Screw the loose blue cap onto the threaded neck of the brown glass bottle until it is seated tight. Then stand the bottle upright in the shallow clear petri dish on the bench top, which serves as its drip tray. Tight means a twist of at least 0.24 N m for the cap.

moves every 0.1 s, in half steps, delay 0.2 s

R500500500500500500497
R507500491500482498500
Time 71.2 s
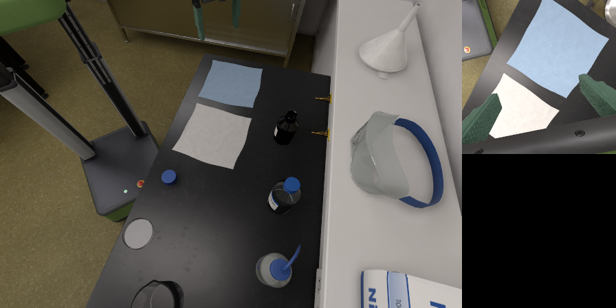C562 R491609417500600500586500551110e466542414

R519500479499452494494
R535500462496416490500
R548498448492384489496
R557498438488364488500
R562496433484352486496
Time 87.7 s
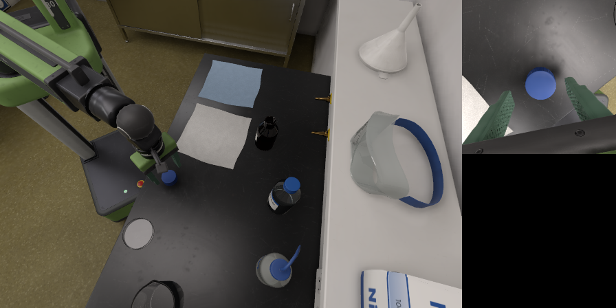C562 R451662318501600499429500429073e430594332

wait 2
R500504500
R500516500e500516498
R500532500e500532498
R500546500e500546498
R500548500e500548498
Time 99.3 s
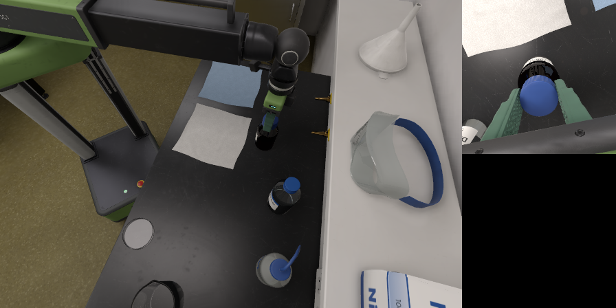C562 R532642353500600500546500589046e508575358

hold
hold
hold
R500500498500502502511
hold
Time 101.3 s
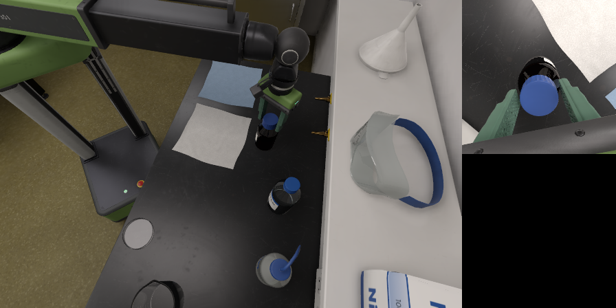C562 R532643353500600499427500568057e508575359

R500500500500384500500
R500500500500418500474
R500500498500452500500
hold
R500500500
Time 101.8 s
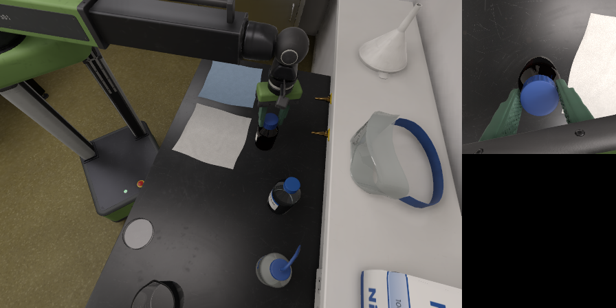C562 R532642353500600499401500485046e508575359

hold
hold
hold
hold
R500504500
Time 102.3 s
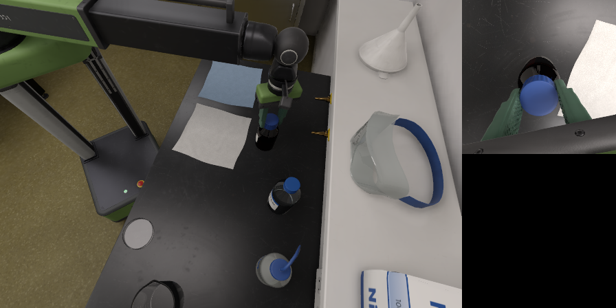C562 R532643353501600499402500479045e507575359

hold
hold
hold
hold
R502504500502546502500
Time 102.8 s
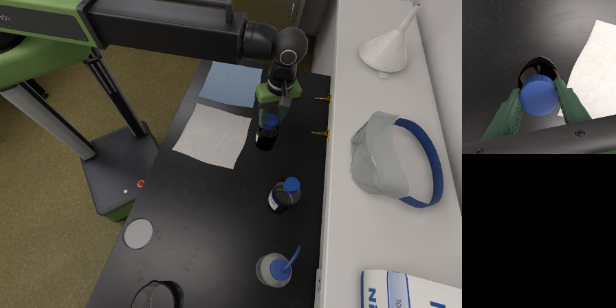C562 R532643353501600499402501479045e507576359

R502504500502594502500
R502504500500634502500
R502504500500650502500
R500504500500656502500
R500504502500658500500
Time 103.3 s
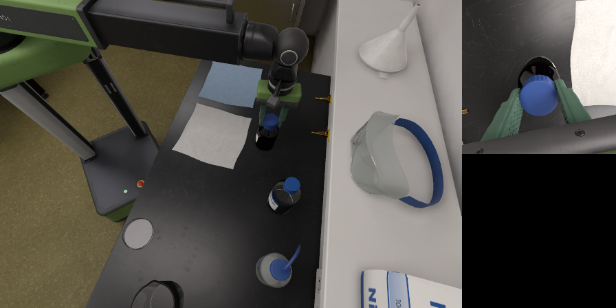C562 R532643353500600499403501523045e508576359

R500504502500660500500
R500502502500660500500
R500502502502660502500
R500502502502660502500
R500502502502660500500
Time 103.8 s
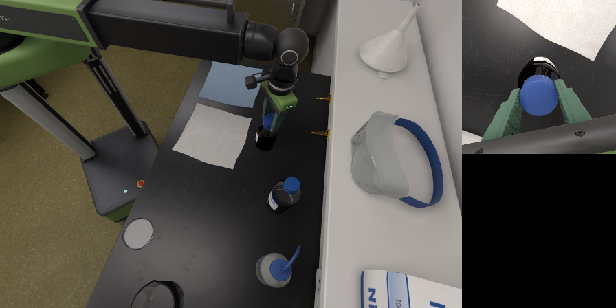C562 R532643353500600499471501596045e508576359

R500502502500658500500
R500502502500658500500
R500502502502658500500
R500502502502660500500
R500502502502660500500
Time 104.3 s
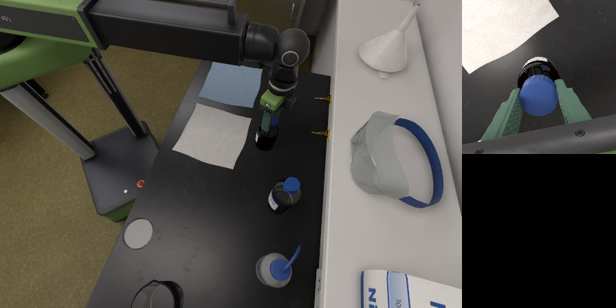C562 R532643353499600500568501573045e508576358

R500500502500660500500
R500500502500652500500
R500500502500614500500
R502500502
R502500500500530500500
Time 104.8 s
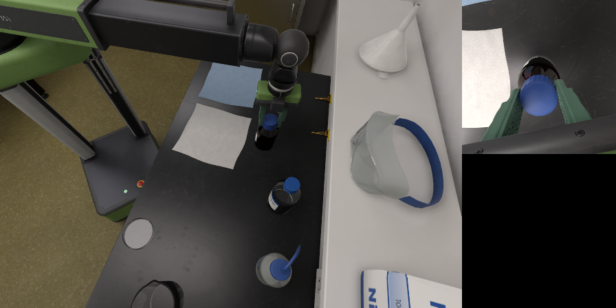C562 R532643353500600500599500488045e508576358

hold
hold
hold
hold
R500502498
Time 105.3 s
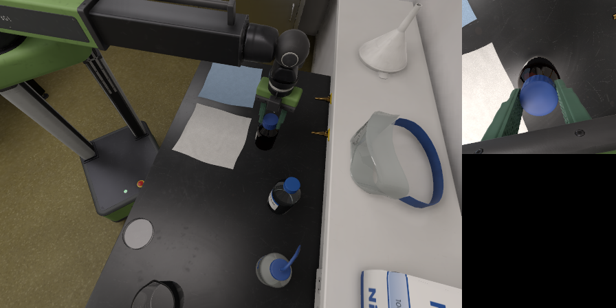C562 R532643353500600501592501460045e508576358

R500504500
hold
hold
hold
R502504498500544500500
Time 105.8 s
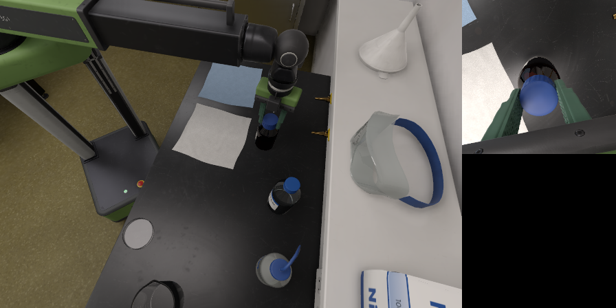C562 R532643353500600501592500460045e508576358

R504504497500586500500
R504504497500610500500
R504504497500610500500
R504504497500602500500
R504504497500594500500
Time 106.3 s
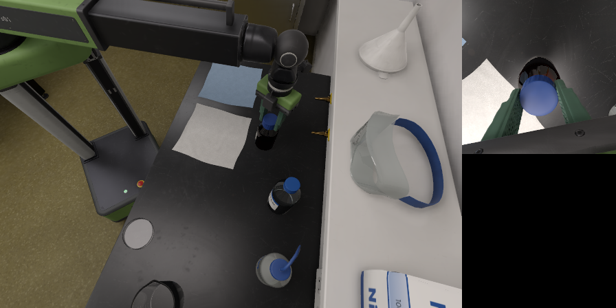C562 R532643353501600501575500433045e508577358

R504504499500568500500
hold
hold
hold
hold
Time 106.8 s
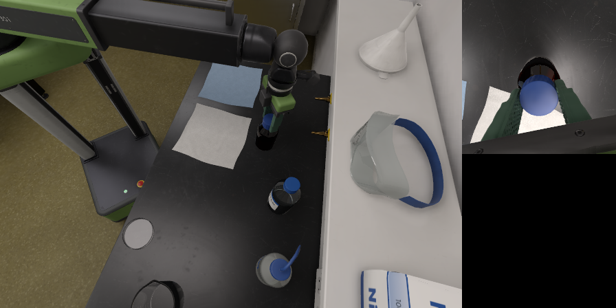C562 R532643353501600501529500404045e508577358

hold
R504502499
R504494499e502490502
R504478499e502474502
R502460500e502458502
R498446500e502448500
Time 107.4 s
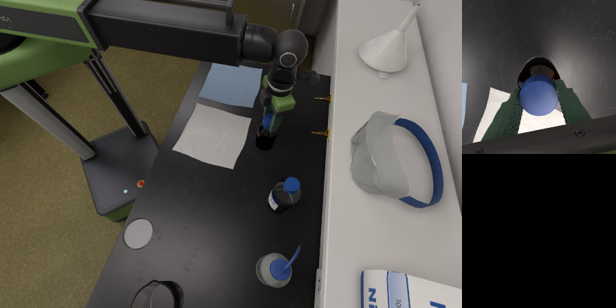C562 R532643353501600501527500404045e507576358

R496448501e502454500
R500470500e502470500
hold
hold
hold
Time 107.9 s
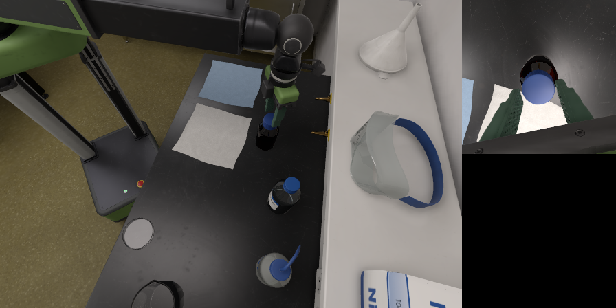C562 R532635353501600501527500404048e507568358

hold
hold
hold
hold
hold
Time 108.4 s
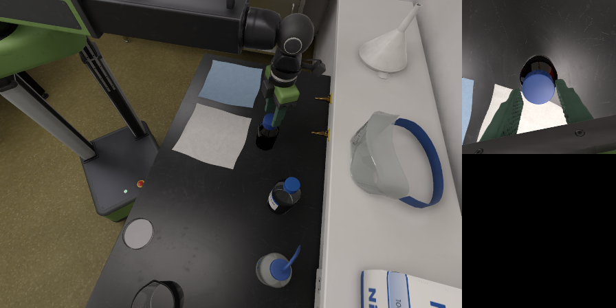C562 R532635353501600501527500404048e507568358

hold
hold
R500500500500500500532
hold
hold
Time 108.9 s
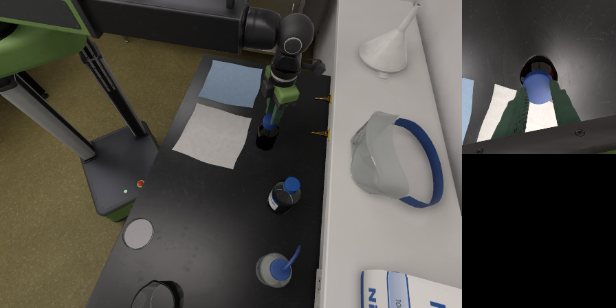C562 R532635353501600501527500404031e507568358

hold
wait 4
R500504498
R500514498e502514500
R500532498e502532500
R500546500e502546502
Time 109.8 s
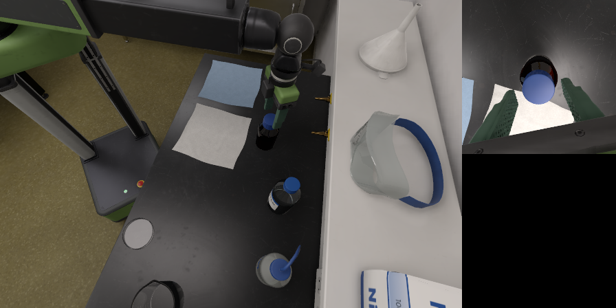C562 R532635353501600501527500404063e507568358

R500550500e502550502
R500538500e502538502
R500522500
hold
hold
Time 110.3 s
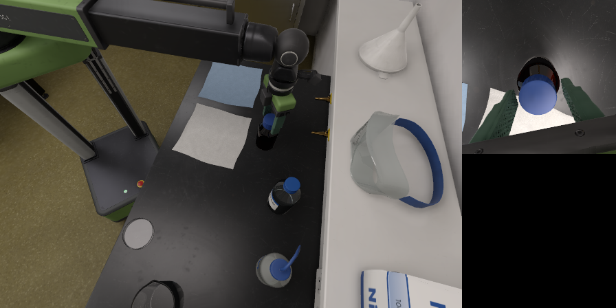C562 R532643353501600500527500404063e507575358

hold
R500500500500500500468
hold
hold
hold
hold
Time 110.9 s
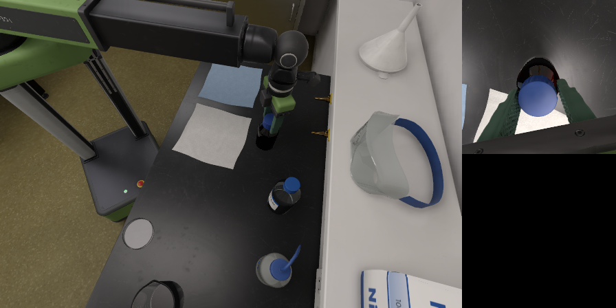C562 R532644353501600501527500404052e507577358

hold
R500494500
R500482500e502482500
R500466500e502466500
R500452500e502454500
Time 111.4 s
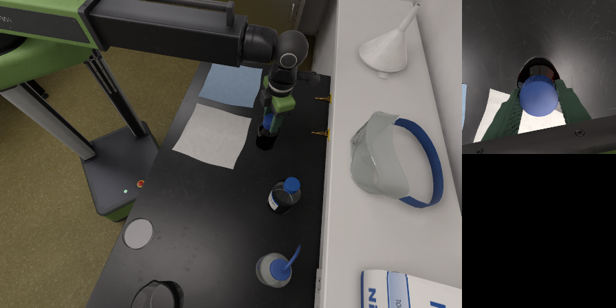C562 R532644353501600501527500404045e507576358

R500450500e502454500
R500462500
hold
hold
hold
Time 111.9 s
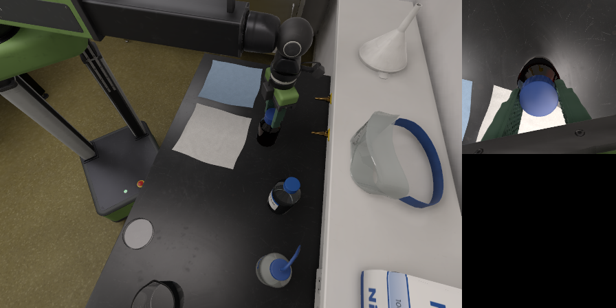C562 R533636353501600501527500404045e508569358

hold
R477500481500504500500
R452500463500508500500
R423500437500512500500
R403498422500514502500
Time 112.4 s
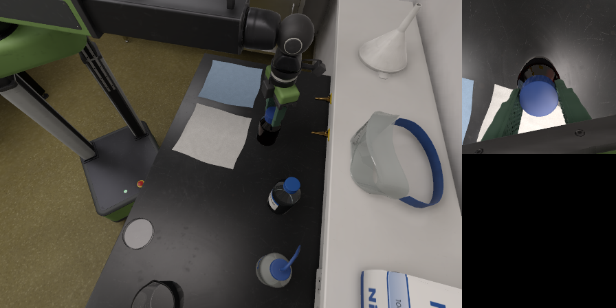C562 R532635353501600501527500404045e507568358

R391498412500516502500
R387498411500518502500
R384500409498518500500
R384500409498520500500
R384500407498520500500
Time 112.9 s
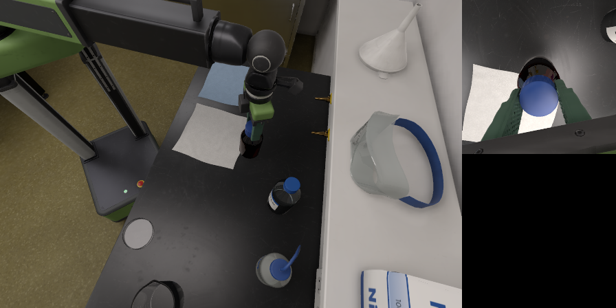C562 R515635339501600501517501402045e491568346

R384500409500520502500
R384498409500520502500
R384498409500522502500
R384498407500522500500
R384500407498524500500
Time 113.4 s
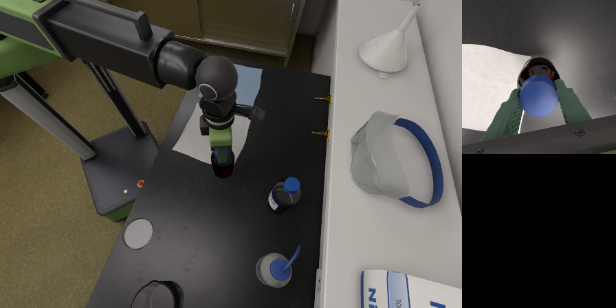C562 R493635321501600501504501400045e470568331

R384500407498524500500
R386500409498524502500
R386500409500524502500
R386498409500524502500
R384498409500524500500
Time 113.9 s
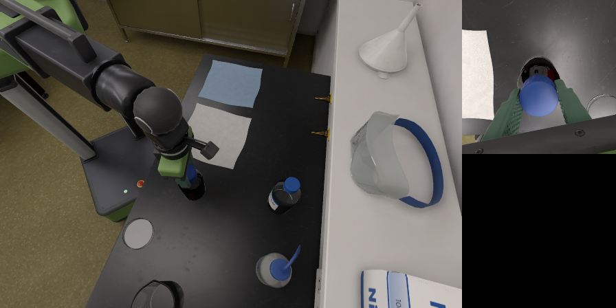C562 R471635303501600500489500401045e449568317

R384498409498524500500
R384500409498526500500
R387500411498526502500
R400500421500522502500
R421500438500518502500
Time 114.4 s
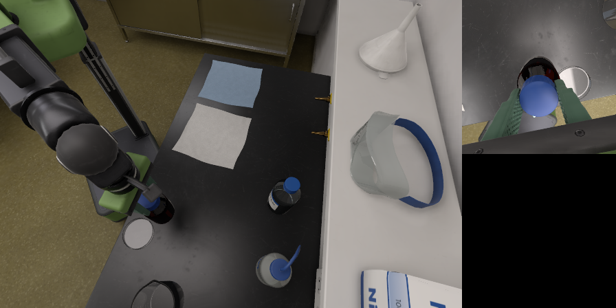C562 R449635286501600500473501404045e430568303

R449498459
hold
hold
R498500498
hold
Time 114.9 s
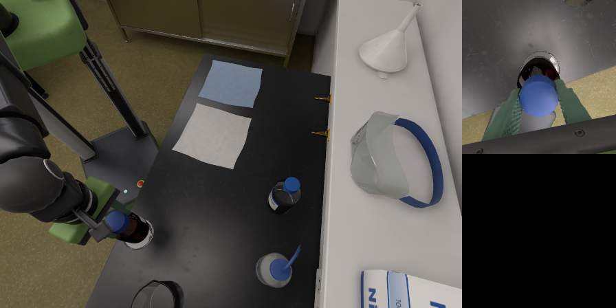C562 R434635274501600500462500407045e418568293

hold
hold
hold
hold
hold
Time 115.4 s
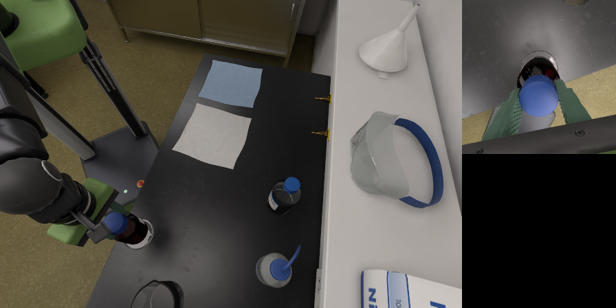C562 R434635274500600500462500408045e418568293

R500504502e498508502
R500516502e498520502
R500532502e498534502
R500544500e498546500
R500542500e498546500
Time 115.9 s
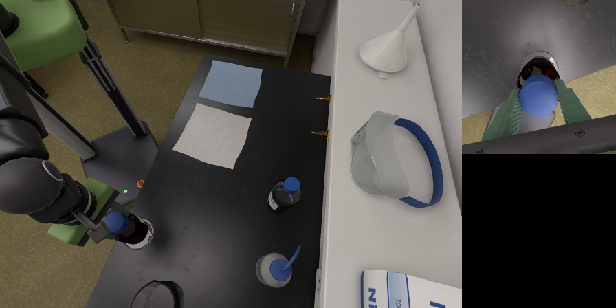C562 R434636274500600500462500408045e418569293

R500530500e498532500
Re498518500
hold
R500500500
hold
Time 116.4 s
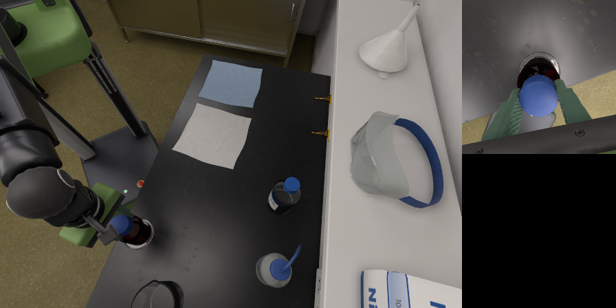C562 R434642274500600500462500408045e418576293

hold
R500498500500500500500
hold
hold
R500498500
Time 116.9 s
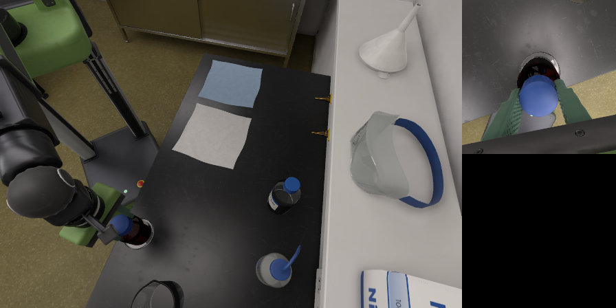C562 R434643274500600500462500408045e418576293

R500502500500500500532
R500502500
hold
hold
hold
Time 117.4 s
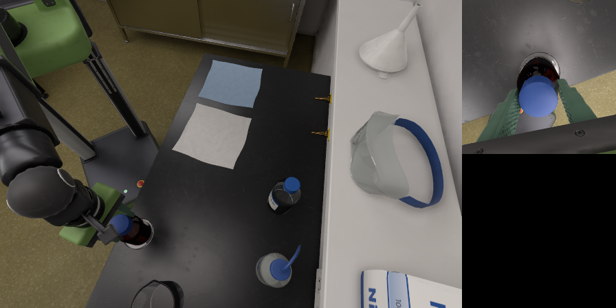C562 R434643274501600500462500408060e418576293

hold
hold
hold
hold
hold
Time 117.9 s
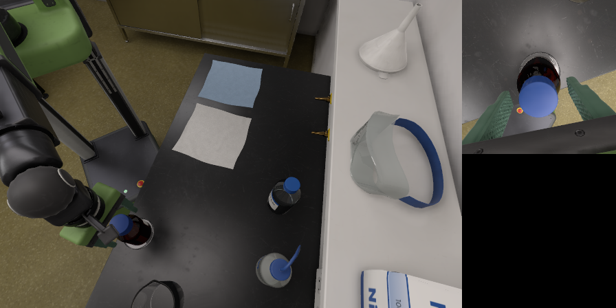C562 R434643274500600500462500408077e418576293

R500492500e500492500
R500478500e500478500
R500458500e500462500
R500440500e500448500
R500426500e500440500
R500424500e500438500
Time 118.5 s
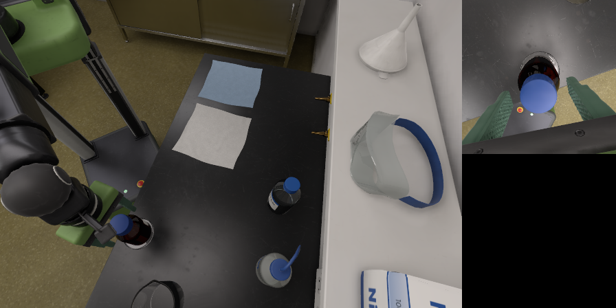C562 R434639274500600500462500408077e418573293

R500424500e500436500
R500428500e500436500
R500438500e500438500
R500456500e500456500
hold
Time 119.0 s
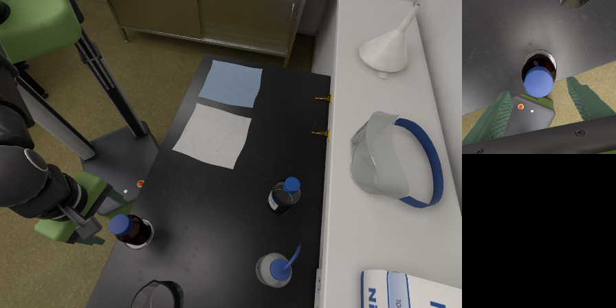C562 R434627274501600500462500408077e418561293

hold
hold
hold
hold
hold
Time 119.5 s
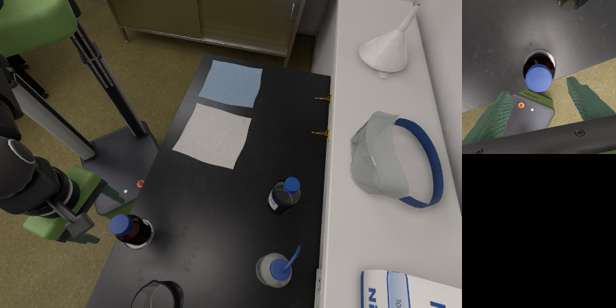C562 R434623274500600500462500408077e418556293

hold
hold
hold
hold
hold
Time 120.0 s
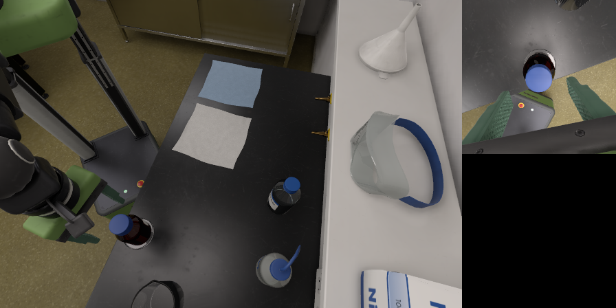C562 R434623274500600500462500408077e418556293

done
